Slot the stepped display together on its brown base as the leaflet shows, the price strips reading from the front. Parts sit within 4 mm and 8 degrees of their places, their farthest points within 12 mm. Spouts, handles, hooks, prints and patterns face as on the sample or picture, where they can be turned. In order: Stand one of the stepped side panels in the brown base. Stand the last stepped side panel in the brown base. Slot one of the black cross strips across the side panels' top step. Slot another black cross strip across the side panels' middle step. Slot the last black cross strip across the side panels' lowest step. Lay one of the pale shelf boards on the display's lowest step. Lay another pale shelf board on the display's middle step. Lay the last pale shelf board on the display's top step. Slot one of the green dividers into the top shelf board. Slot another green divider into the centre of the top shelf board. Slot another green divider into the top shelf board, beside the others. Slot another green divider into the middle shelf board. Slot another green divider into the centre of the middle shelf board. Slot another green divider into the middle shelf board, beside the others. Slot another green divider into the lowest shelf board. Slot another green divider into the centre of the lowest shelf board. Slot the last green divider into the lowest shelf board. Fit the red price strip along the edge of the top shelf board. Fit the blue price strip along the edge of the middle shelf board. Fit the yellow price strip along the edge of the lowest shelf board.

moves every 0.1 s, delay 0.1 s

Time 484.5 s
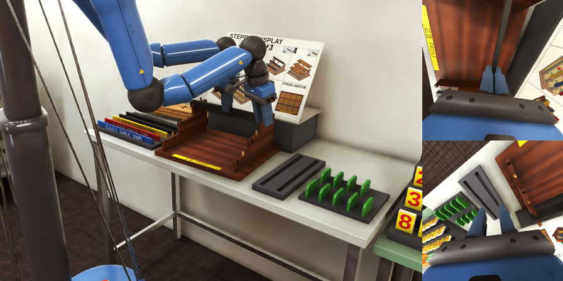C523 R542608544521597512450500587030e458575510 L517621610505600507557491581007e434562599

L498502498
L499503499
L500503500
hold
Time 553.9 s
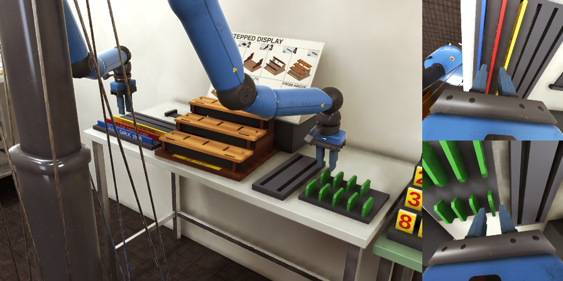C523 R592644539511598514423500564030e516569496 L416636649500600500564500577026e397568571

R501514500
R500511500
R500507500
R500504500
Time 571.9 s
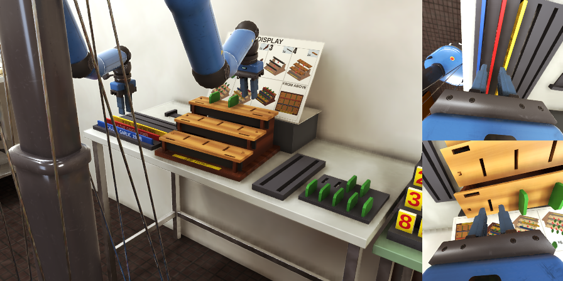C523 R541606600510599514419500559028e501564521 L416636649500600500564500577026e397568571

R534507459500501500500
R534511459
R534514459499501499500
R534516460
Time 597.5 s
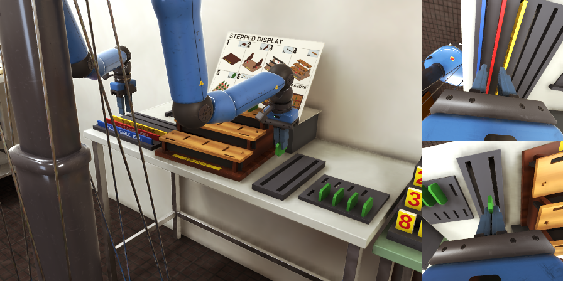C523 R553627549511599513421500562007e489577485 L416636649500600500564500577026e397568571

R469486543500499500500
R468486543501498501500
R468486542
R468486542500499500500
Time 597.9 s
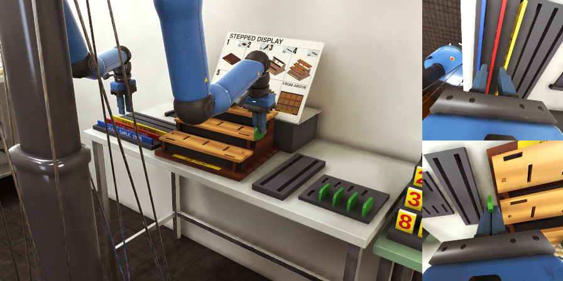C523 R540622565511598514420500560007e489576490 L416636649500600500564500577026e397568571

R469487542500499500500
R469486542
R469486542500499501500
R470486541500498501500
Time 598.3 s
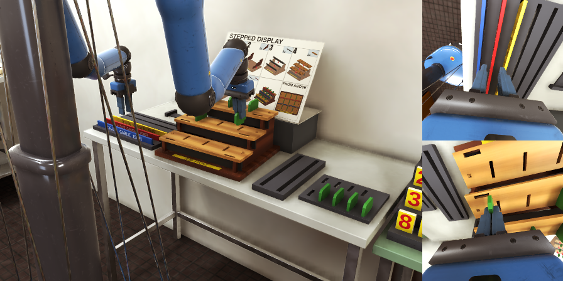C523 R523615585511599513419501559007e490573503 L416636649500600500564500577026e397568571

R473488536
R476490530501499500500
R482495523
R488502516
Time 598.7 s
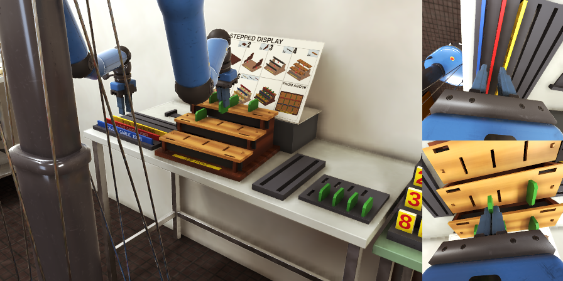C523 R513611598510598514418500558007e489571512 L416636649500600500564500577026e397568571

R494514509
R498523502
R500522499
R500516499
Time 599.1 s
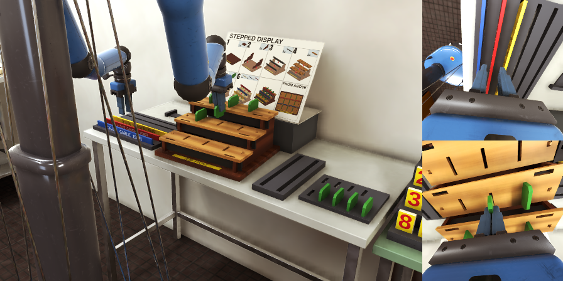C523 R510618601510598514418500558007e489569515 L416636649500600500564500577026e397568571

R500510500
R500506500
hold
hold
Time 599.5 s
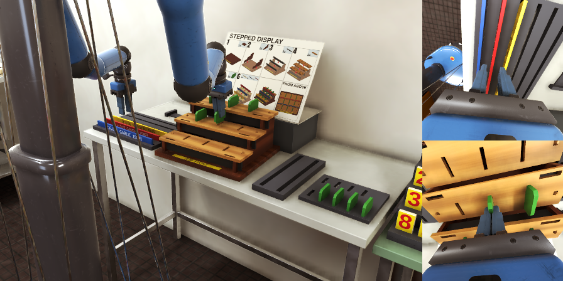C523 R510622601510598514418500558007e488570514 L416636649500600500564500577026e397568571

hold
R500502499
R500504499
R500506499
R500506500
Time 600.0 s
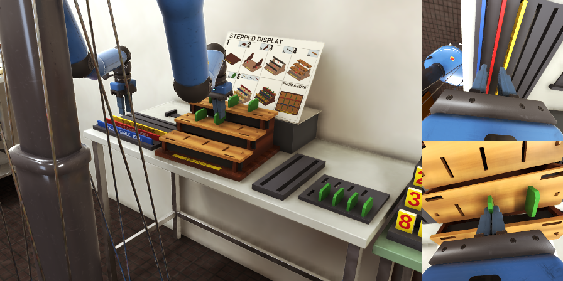C523 R510624601510598514418500558007e488570514 L416636649500600500564500577026e397568571

R500507500
R500508499
R500508499
R500509499
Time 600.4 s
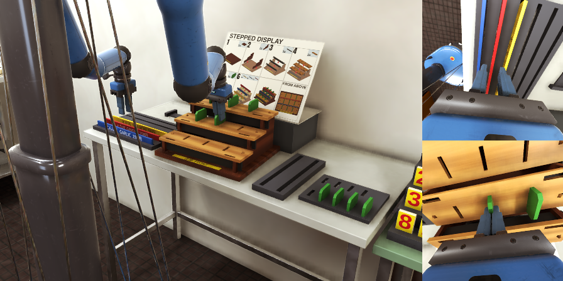C523 R510626601510598515418500558007e488570514 L416636649500600501564499577026e397568571

R500508499
hold
hold
R500504499
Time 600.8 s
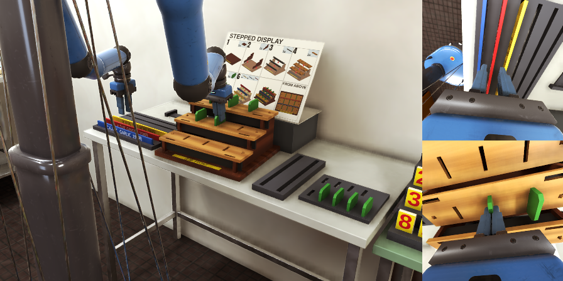C523 R510626601510598515418500558007e489570514 L416636649500600501564499577026e397568571

R500502499500500500521
R500501499
hold
hold
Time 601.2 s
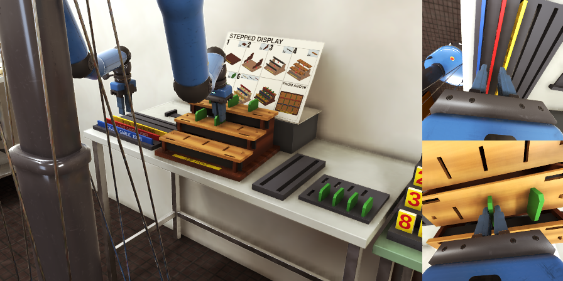C523 R510626601510598514418500558020e488570514 L416636649500600500564500577026e397568571

hold
hold
R500498500
R500490500
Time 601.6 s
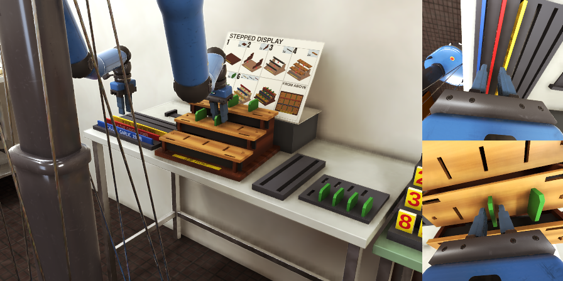C523 R510626600510598515418500558028e488570513 L416636649500600500564500577026e397568571

R500482499
R504479494
R510481487
R519489476
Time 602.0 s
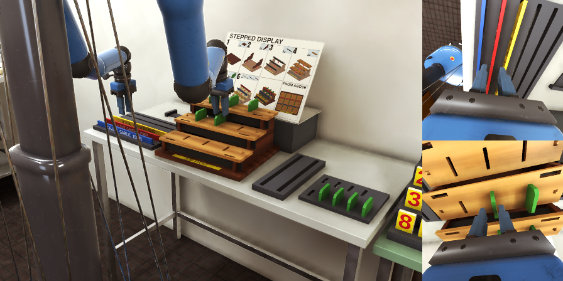C523 R513618598510598515418500558028e489571512 L416636649500600500564500577026e397568571

R527497465500501500500
R531501459
R533503458499501500500
R533505458499501500500
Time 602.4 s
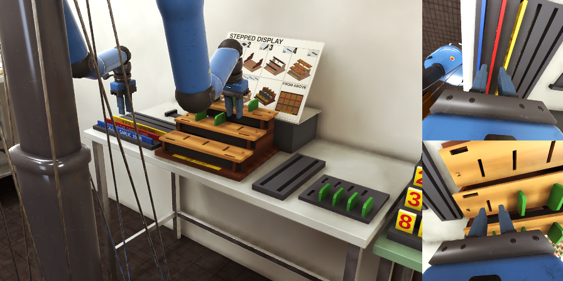C523 R524617584510598515419500559028e490573503 L416636649500600500564500576026e397568571

R533506458500501500500
R532509458500501500500
R532511458499502500500
R532512458
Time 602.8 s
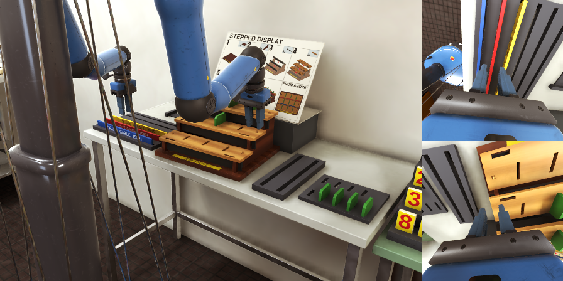C523 R542621563510599514420499560028e490576491 L416636649500600500564500577026e397568571

R532513459500501499500
R532515459500501499500
R532515459
R532515459499501500500
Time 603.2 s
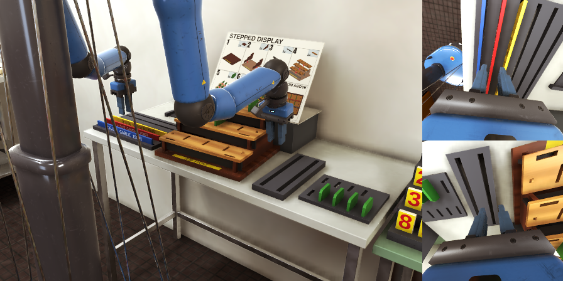C523 R557628546510598514421499561028e490577486 L416636649500600500564500577026e397568571

R532514459
R532514459500501499500
R532515459500502499500
R531514461
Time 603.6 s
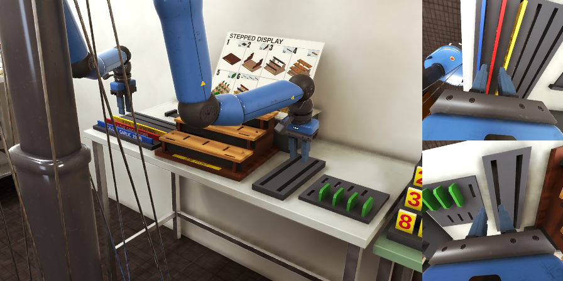C523 R572634528510598514422499563028e494576484 L416636649500600500564500577026e397568571

R529512465
R523511471
R518510477499501499500
R511511486
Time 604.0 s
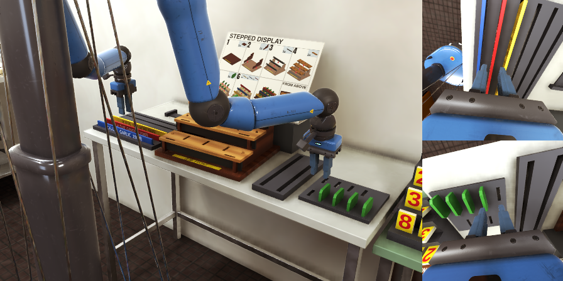C523 R583640515511598514423500563028e500575484 L416636649500600500564500577026e397568571

R505510494
R502508498
R500505499
R500502500
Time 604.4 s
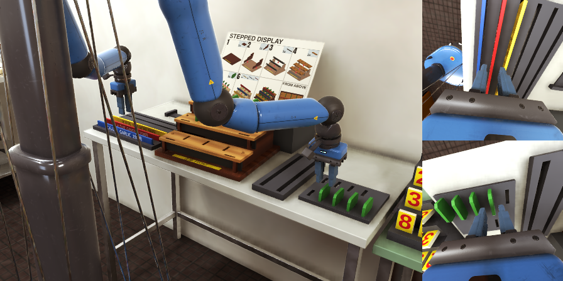C523 R584643513511598513423500563028e501575484 L416636649500600500564500577026e397568571

hold
hold
hold
R499505500
R499511500
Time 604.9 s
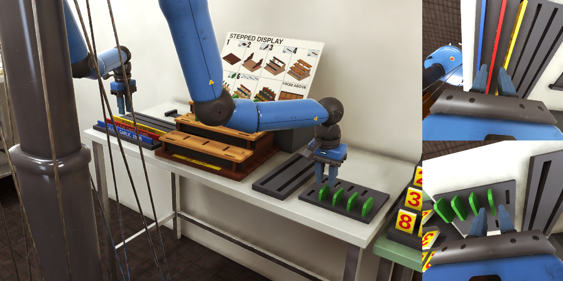C523 R584644513511598513423500564028e501575484 L416636649500600500564500577026e397568571

R500513500
R501514500
R500512500
R500508500
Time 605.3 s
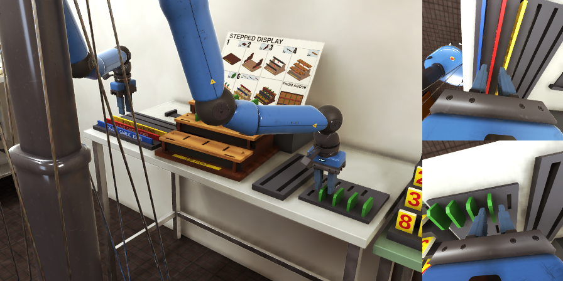C523 R584650513511598513423500564028e502575484 L416636649500600500564500577026e397568571

hold
hold
R500499500500500500472
hold
hold
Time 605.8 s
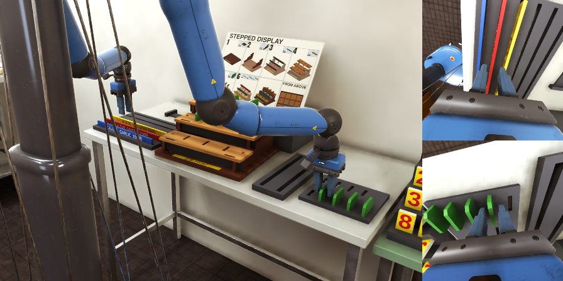C523 R584651513511598513423500564028e503575484 L416636649500600500564500577026e397568571

hold
hold
hold
R499499500
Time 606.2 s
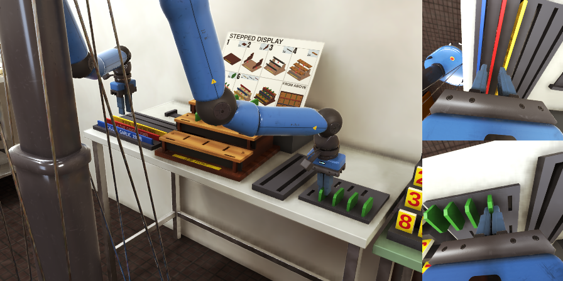C523 R584651513511598513423500564007e503575484 L416636649500600500564500577026e397568571

R499491499
R499482501
R494476508
R488474517
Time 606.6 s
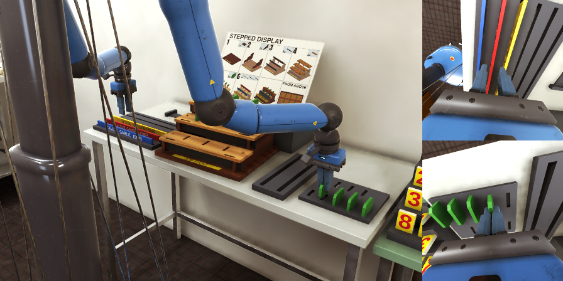C523 R584646514512598513423500564007e502575484 L416636649500600500564500577026e397568571

R480477529500499501500
R474480538
R472482541500499500500
R472482541501498500500
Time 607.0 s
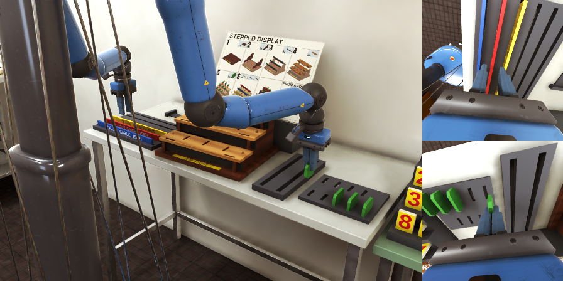C523 R572635530511599513422501563007e494576485 L416636649500600500564500577026e397568571

R471483541
R471483541
R472482542500499500500
R472482542500498500500
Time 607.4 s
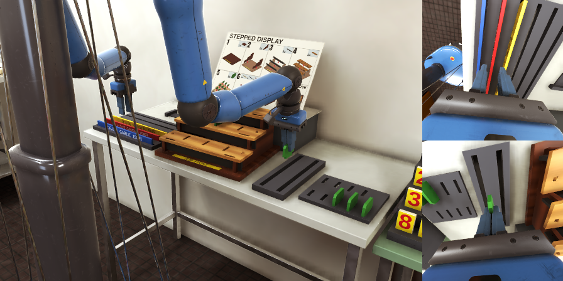C523 R559627547511598513421501561007e492576487 L416636649500600500564500577026e397568571

R471482542
R472482541501499501500
R472482541501498501500
R472482542
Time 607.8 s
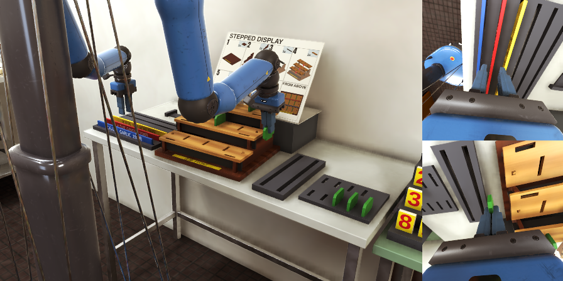C523 R545619565511598514420500559007e492575493 L416636649500600500564500577026e397568571

R472483541500499500500
R473483539500499500500
R477485534
R481488528500499501500
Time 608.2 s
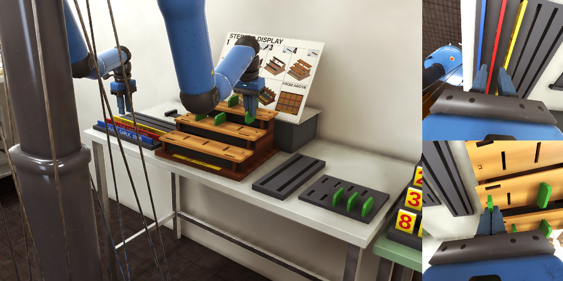C523 R533612582511598514419501558007e493573503 L416636649500600500564500577026e397568571

R485495521
R490503514501499500500
R495514507
R499522501
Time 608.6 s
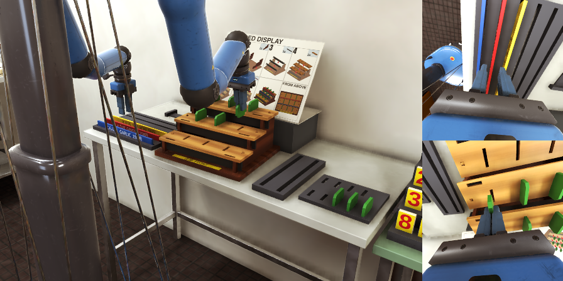C523 R528612589510598514418500558007e493572507 L416636649500600500564500577026e397568571

R500521499
R500515499
R500509500
R500506500
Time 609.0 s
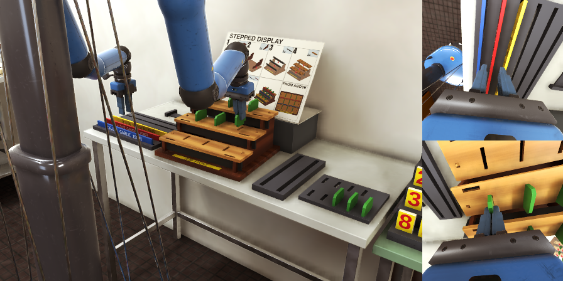C523 R528621588510598514418500557007e492572506 L416636649500600500564500577026e397568571

hold
hold
hold
hold
R500501500
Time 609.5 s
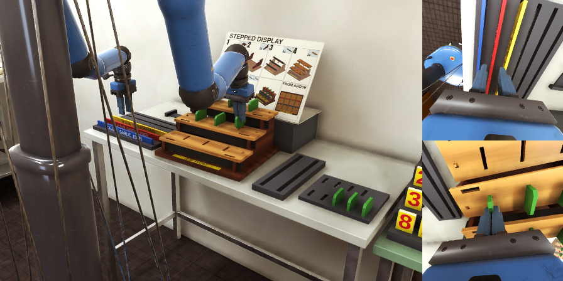C523 R528622588510598515418500557007e492572506 L416636649500600500564500577026e397568571

R500504500
R500505500
R500506500
R500506500
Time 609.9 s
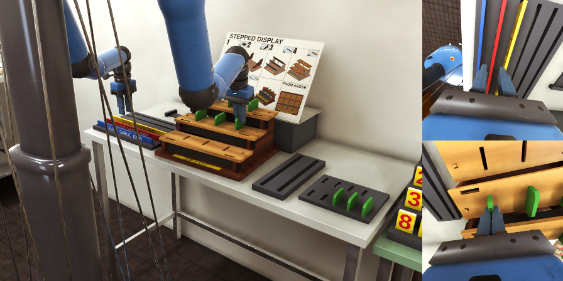C523 R528624589510598515418500557007e492572506 L416636649500600500564500577026e397568571

R500507499
R500509499
R500509499
R500507499
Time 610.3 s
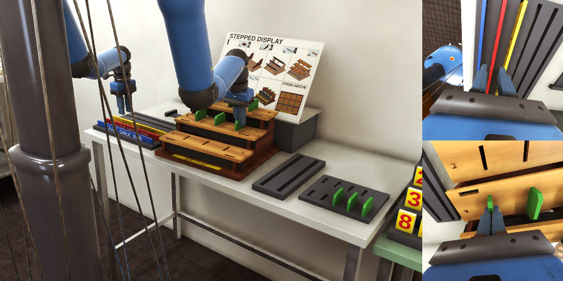C523 R528625589510598515418500557007e492572506 L416636649500600501564499577026e397568571

hold
hold
R500504499
R500501499500500500521
hold
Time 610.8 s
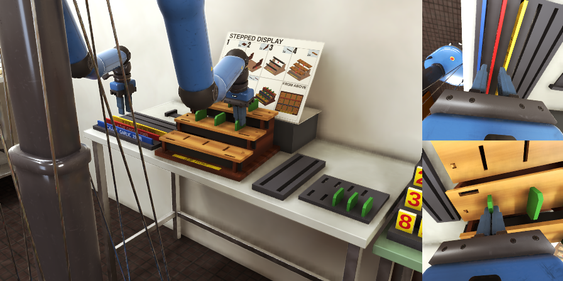C523 R528625589510598515418500557007e492572506 L416636649500600500564499577026e397568571

hold
hold
hold
R500500500
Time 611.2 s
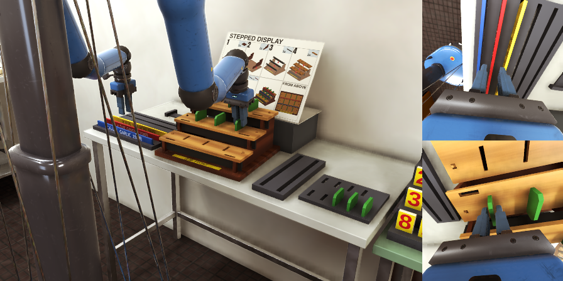C523 R528626588510598515418500557028e492573505 L416636649500600500564500577026e397568571

R500498500
R500490500
R500482499
R504479493
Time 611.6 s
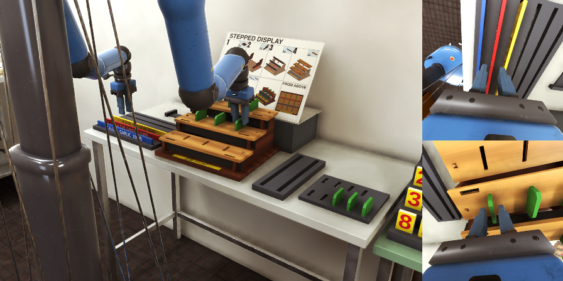C523 R528623588510598515418500557028e492573505 L416636649500600500564500577026e397568571

R510482486
R519490474499501501500
R527498463
R531503457500501500500
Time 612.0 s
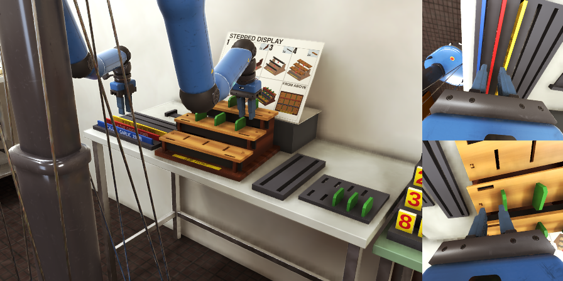C523 R536617578510599514419500558028e493574500 L416636649500600500564500577026e397568571

R532505455
R531506456500501500500
R531508457500502500500
R531511457
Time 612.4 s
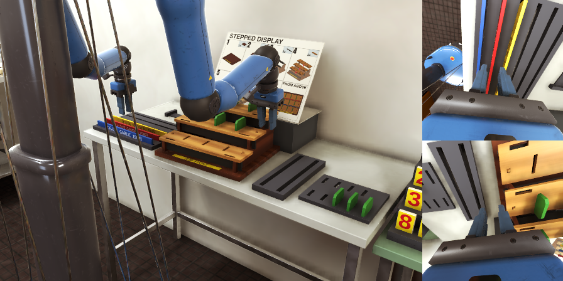C523 R549619561509598515419499559028e493575493 L416636649500600500564500577026e397568571

R531513457499501499500
R531515457499501499500
R531516457
R531516458500502500500
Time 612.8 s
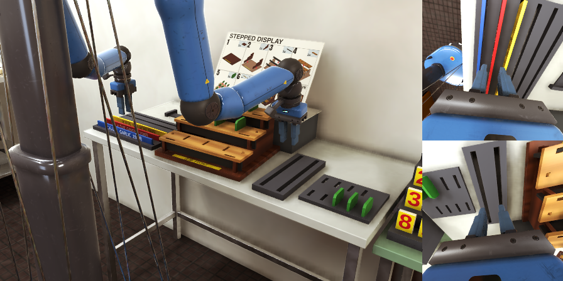C523 R564625543510598514420499560028e493576488 L416636649500600500564500577026e397568571

R531516458
R531516458499501499500
R530515458499501499500
R529515460
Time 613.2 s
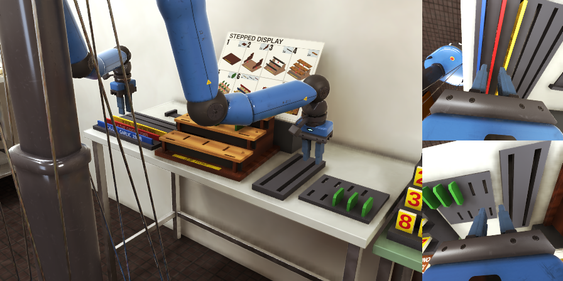C523 R578633524510598514422499562028e498576485 L416636649500600500564500577026e397568571

R528514463500502500500
R523513469
R517511476
R511511485
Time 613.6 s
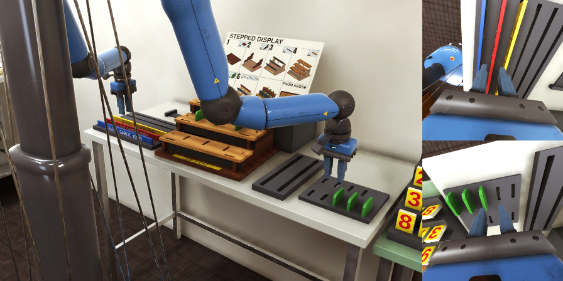C523 R591639508510598514423499563028e507574484 L416636649500600500564500577026e397568571

R505511493
R501508498
R500504500
R500502500
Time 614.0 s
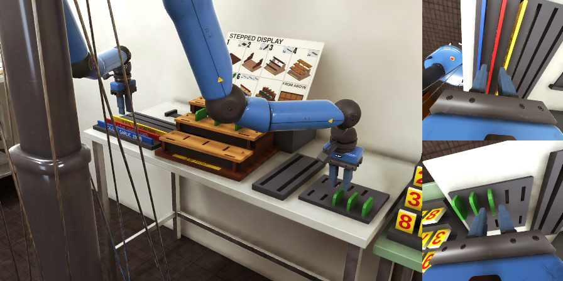C523 R592643507510598514423499563028e508573483 L416636649500600500564500577026e397568571

hold
hold
R500505500
R500510500
